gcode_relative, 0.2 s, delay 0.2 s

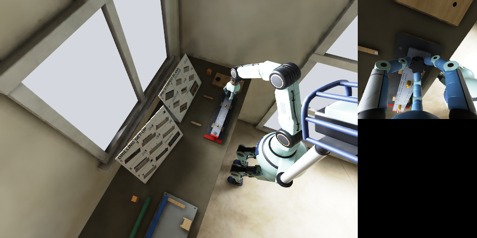R 374 -249 76, -1 1 -100, -98 19 1, 32, tips 0 -23 146, 20 13 146, -21 12 146. Base. Camera 343 646 1238, 23 -42 -88, -90 -43 -3

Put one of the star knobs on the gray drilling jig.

G91 G1 X-0.4 Y0.1 Z1.6 A-0.2 B0.1 C-1.9 S16.9
